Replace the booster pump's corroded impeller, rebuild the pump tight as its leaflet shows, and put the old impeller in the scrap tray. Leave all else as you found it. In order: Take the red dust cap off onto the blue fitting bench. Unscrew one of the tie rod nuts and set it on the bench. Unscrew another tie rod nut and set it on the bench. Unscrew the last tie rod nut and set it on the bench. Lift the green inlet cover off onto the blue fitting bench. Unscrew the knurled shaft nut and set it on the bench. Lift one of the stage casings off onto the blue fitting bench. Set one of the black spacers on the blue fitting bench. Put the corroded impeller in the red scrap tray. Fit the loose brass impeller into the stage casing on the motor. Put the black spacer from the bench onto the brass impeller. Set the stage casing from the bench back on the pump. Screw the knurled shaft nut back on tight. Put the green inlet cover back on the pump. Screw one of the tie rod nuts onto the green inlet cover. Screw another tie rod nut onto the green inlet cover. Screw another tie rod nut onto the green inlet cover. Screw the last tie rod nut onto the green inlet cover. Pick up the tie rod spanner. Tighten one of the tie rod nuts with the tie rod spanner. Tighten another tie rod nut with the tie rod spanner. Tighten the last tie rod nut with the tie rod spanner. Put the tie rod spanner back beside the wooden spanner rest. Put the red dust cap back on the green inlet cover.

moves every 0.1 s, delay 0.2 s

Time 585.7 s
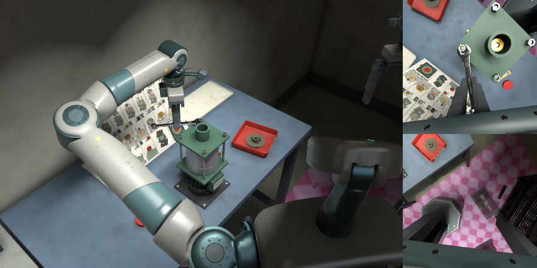C544 R635671464500600501599500515128e701630416 L478710477500600500515500401013e426650411

L500500514500521500500
L500501517500525500500
L501501518501527500500e509503512
L502501518501528500500e510501512
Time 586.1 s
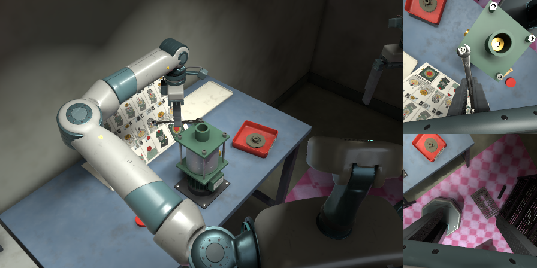C544 R635671464500600501599500515128e701630416 L478709481500600500498500400013e428651413

L504501518501528500500
L505501518501528500500
L507501517501528500500
L508501517501528500500
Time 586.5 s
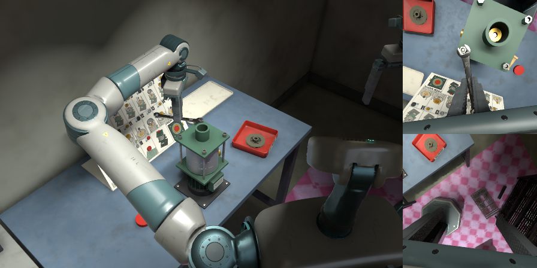C544 R635671464500600501599500515128e701630416 L479709485500600500474500403013e431652417

L509501516501528500500
L511501516501529500500
L512501515501529500500
L513501515501529500500
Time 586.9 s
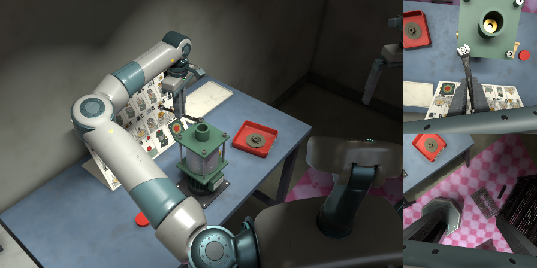C544 R635671464500600501599500515128e701630416 L480709490500600500449500414013e434653421

L514501514501529500500
L515501513501530500500
L517501512501530500500e515500512
L517501511501530500500
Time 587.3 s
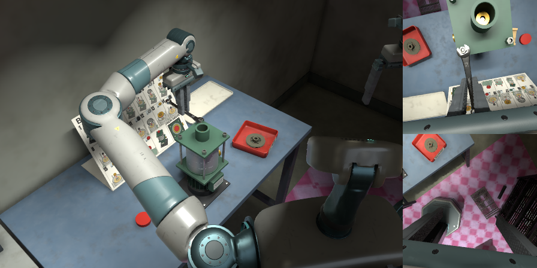C544 R635671464500600501599500515128e701630416 L484709495500600499425500434013e438654425

L518501510501530500500
L519501508501530500500
L520501507502530500500
L521501506502531499500
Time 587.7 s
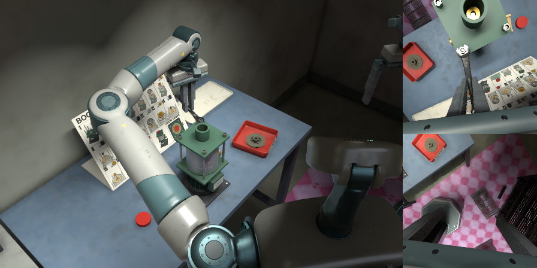C544 R635671464500600501599500515128e701630416 L488709498500600499411499454013e442654428

L522501505501531499500
L522501503501530499500
L518501502501523499500
L514501500501516499500
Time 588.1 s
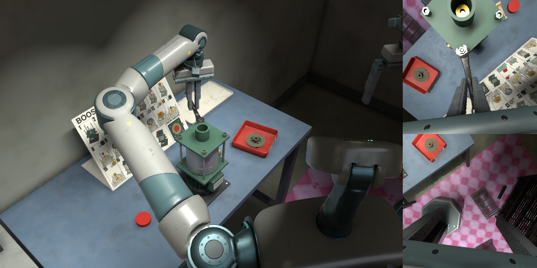C544 R635671464500600501599500515128e701630416 L493709500499600500401499483014e446655431

hold
hold
L507501499
hold
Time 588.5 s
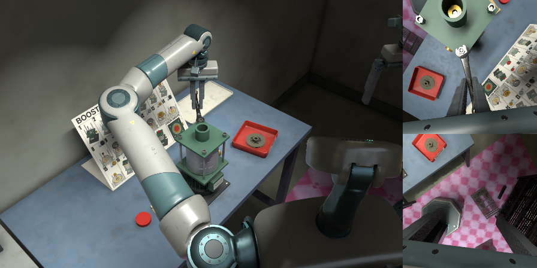C544 R635671464500600501599500515128e701630416 L494709500499600500400499493014e447655432

L506501499501503499500
L503501498501499499500
L501501498501495499500
L498501498500491499500
L495501497500489499500
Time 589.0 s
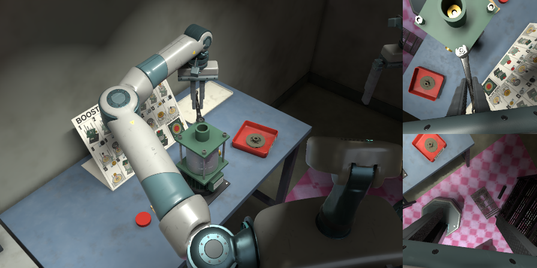C544 R635671464500600501599500515128e701630415 L495709500499600501400499492013e446655432

L495501498
L495500499500493499500
L496500502
L496500506
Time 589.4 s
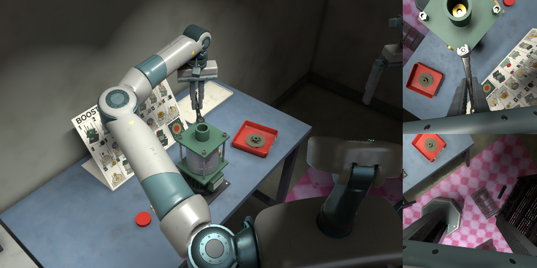C544 R635671464500600501599500515128e701630415 L494709500500600501402500482013e445656431

L495500509
L494499511
L495499508
hold
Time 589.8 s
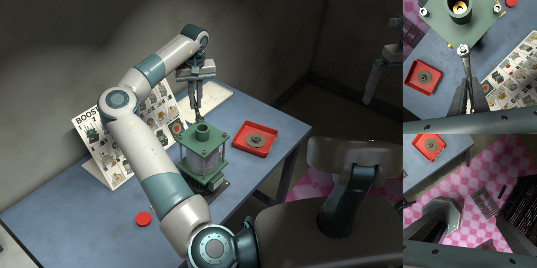C544 R635671464500600501599500515128e701630415 L492709502500600500402500481013e446656432

L498500501
hold
hold
L500489499500499500500
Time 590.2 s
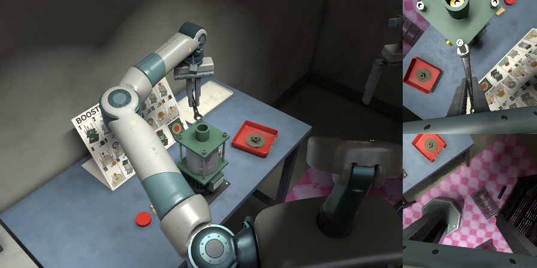C544 R635671464500600501599500515128e701630416 L491709504500600500402500481013e447656432

L500478498500494500500e506482498
L503467493500475500500e507471494
L505464486500454500500e504468490
L510469475500439500500e498469485
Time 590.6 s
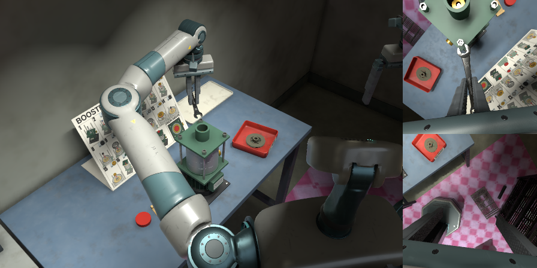C544 R635671464500600501599500515128e701630416 L491703503500600500405500469013e448652432

L514478465500434500500e492474482
L517485457500434499500e488475479
L519489453500434499500e487477478
L520491451500434499500e488476477
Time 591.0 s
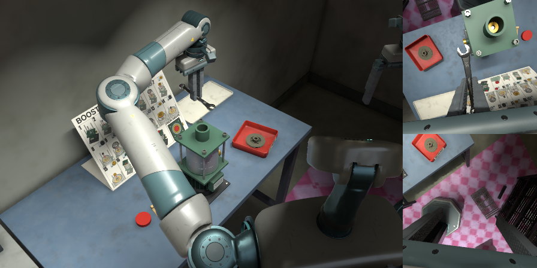C544 R635671464500600501599500515128e701630416 L495696495499600501437500422013e446643427

L521492450499434499500e491475477
L521493449499433499500e492474476
L521494449499432499500e494472475
L521494448500432499500e496471475
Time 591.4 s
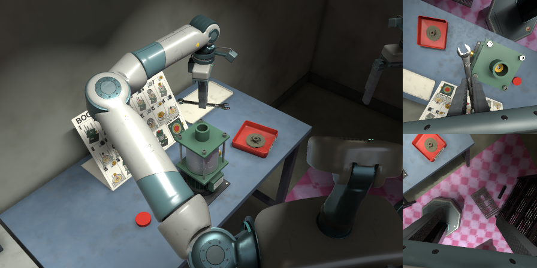C544 R635671464500600500599500515128e701630416 L502693479499600501510501400013e443636419

L522495448500431499500e499469474
L522497447500431499500e501468473
L522499447499430499500e504466472
L522503446499429499500e506465471
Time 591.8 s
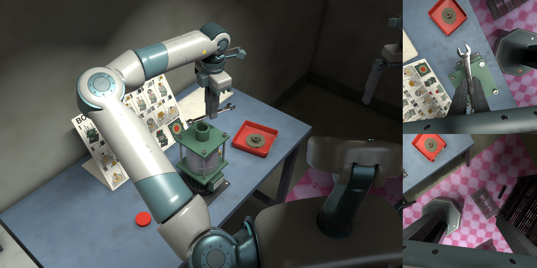C544 R635671464500600500599500515128e701630416 L509692464499600501572501431013e442627412

L522506446500429499500e510464470
L522509446500428499500e513463469
L522511446500427499500e517461468
L521516448500425499500e523460469
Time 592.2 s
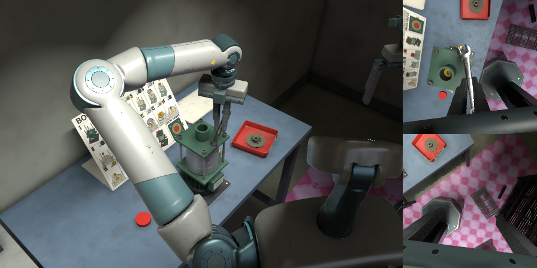C544 R635671464500600500599500515128e701630416 L515693450499600501599501488013e445616403

L518527455499423499500e529461473
L514536465499428499500e528470484
L508542477500445499500e517490502
L504539487500465499500e504507515
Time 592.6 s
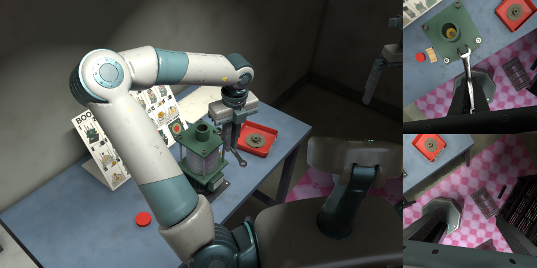C544 R635671464500600501599500515128e701630416 L521701435500600500573500568013e452604394

L501528494500482499500e497512516
Le496509511
L500506498500497500500
hold
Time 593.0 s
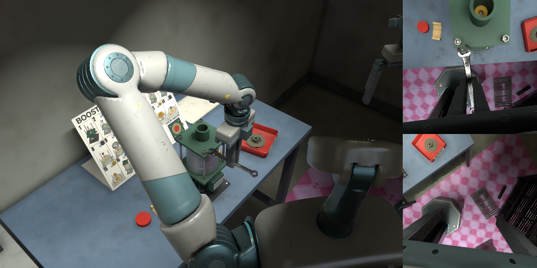C544 R635671464500600500599500515128e701630416 L522709433500600500557500582013e453606398

hold
hold
L497500499
L495499498
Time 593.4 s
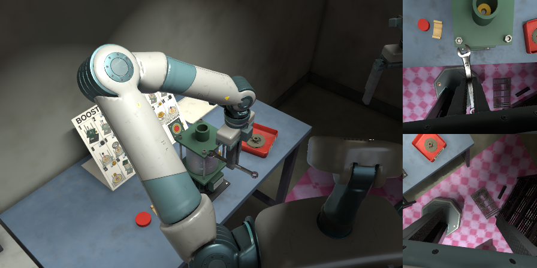C544 R635671464500600501599500515128e701630416 L522710433500600500556500583013e454606399

L494499499
L494499499
L495500500
L497500501
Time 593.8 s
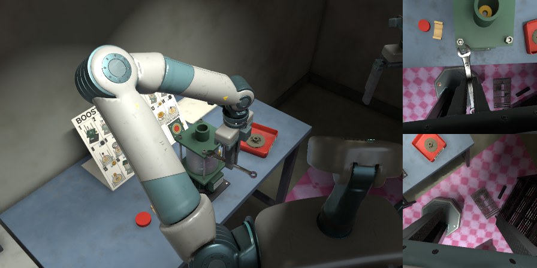C544 R635671464500600501599500515128e701630416 L520709433500600500556500583013e452606398

L498501501
L498501502
hold
L499500502
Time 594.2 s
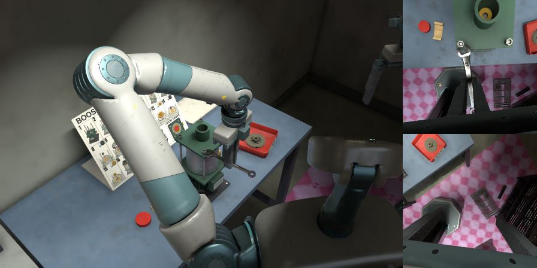C544 R635671464500600501599500515128e701630416 L520709434500600500556500583013e452606398

L499500502
L499500501501499500500
L498500501501499500500
hold
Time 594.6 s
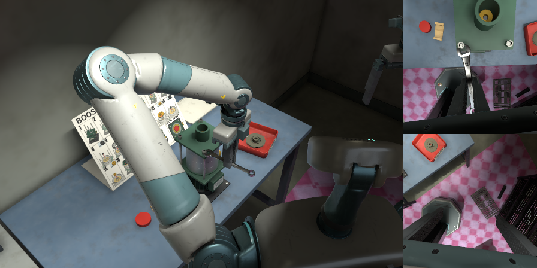C544 R635671464500600501599500515128e701630416 L519709434500600500555500583013e452607398

hold
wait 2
L497501500
L495501501
L494501501
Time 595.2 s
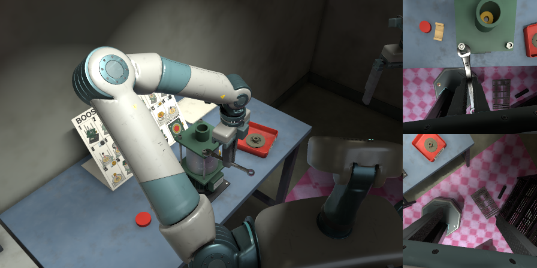C544 R635671464500600501599500515128e701630416 L519709435500600500555500584013e451607398

L494501500500502500500
L493501496500508500500
L492500491500516500500
L490500488500522500500
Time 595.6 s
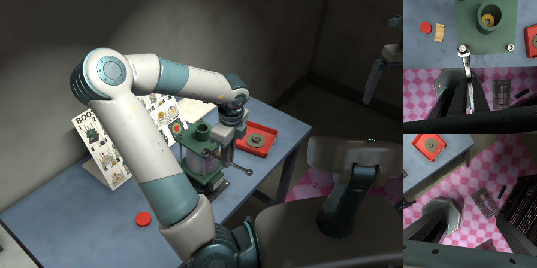C544 R635671464500600501599500515128e701630416 L517709435500600500556500583013e450607397

L487500486500527500500
L486500486500528500500
L485501487500529501500
L484501488500529501500
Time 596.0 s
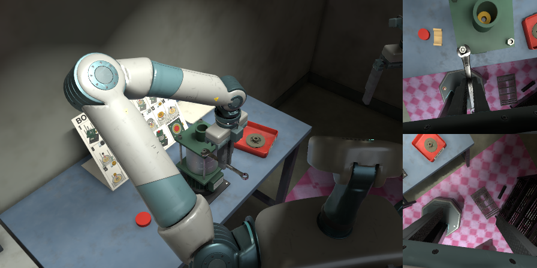C544 R636671464500600501599500515128e701630416 L515709432500600500571499571013e444611396

L483501489500529501500
L482501490500529501500
L481501491500529501500e478516490
L480501492500529501500e478517490
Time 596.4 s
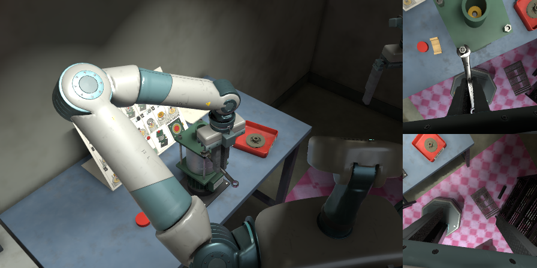C544 R635671464500600501599500515128e701630416 L511709429500600500587500549013e437616394

L480500494500529501500e478517489
L479500495500529501500e479518491
L479500497500529501500e479518491
L479500498500530501500e479518491
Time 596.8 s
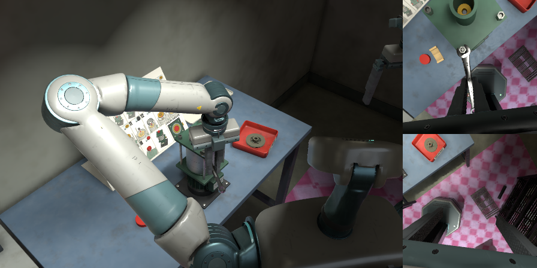C544 R636671464500600501599500515128e701630416 L506709426500600500597499523013e431621391

L479501500500530501500e481519493
L479501501500530501500e482519493
L479501502500529501500e483518493
L479501504501530501500e484518493
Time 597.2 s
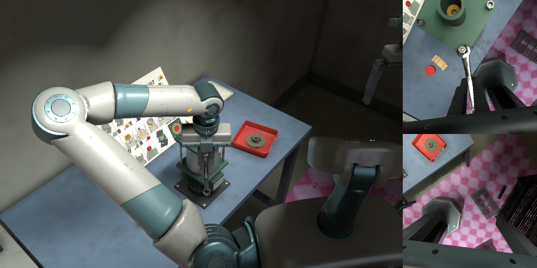C544 R635671464500600501599500515128e701630416 L501709426501600500600499495013e425626388

L479501505501530501500e486517493
L479500507501530501500
L480500508501530501500
L480500510501530502500
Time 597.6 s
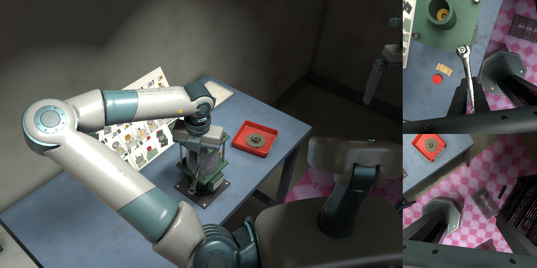C544 R635671464500600501599500515128e701630416 L495709426501600500594499467013e420632386

L482500511501528502500
L485500509501522502500
hold
hold
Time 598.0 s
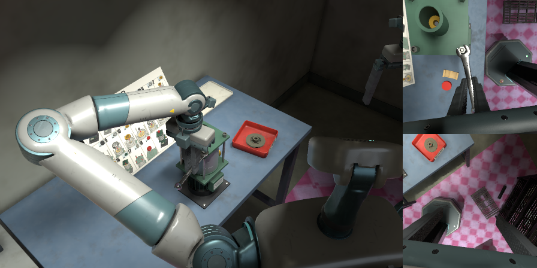C544 R635671464500600501599500515128e701630416 L490709429501600500581499441013e417637385

hold
hold
hold
L500501500501496501500
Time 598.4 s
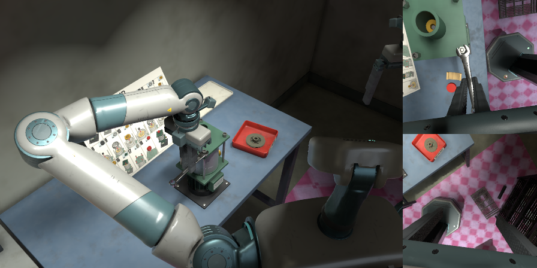C544 R636671464500600501599500515128e701630416 L489709429501600500578499438013e417637385

L503501498501491501500
L504501497501490501500
L504501496
L501500493
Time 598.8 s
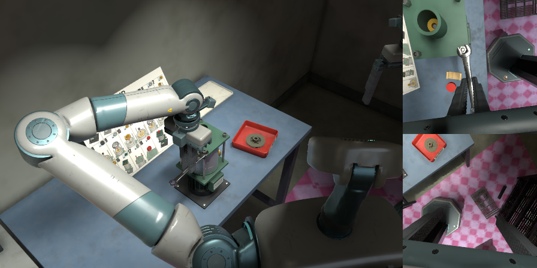C544 R635671464500600501599500515128e701630416 L490710429500600500582500443013e417636385

L499500491e499497493
L497500487
L496499486
L497499489
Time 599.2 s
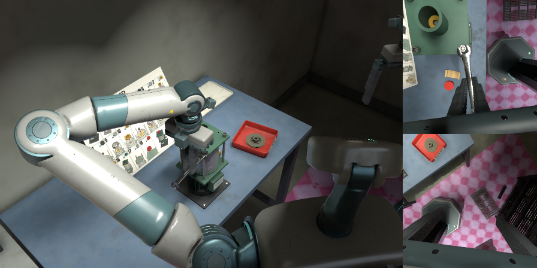C544 R635671464500600501599500515128e701630416 L490709427500600501583500445013e417636384

L498500493
hold
hold
hold
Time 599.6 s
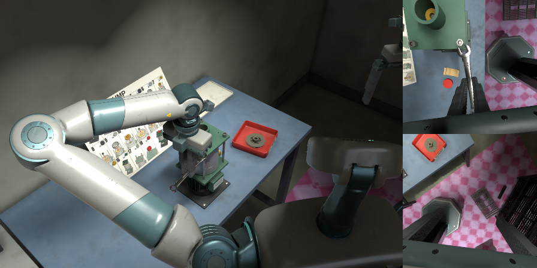C544 R635671464500600501599500515128e701630416 L489709424500600500584500445013e416636382

L500490498
L499479499500501500500
L492468505500506500500
L484464512500513500500
L468471526500518500500e493507492
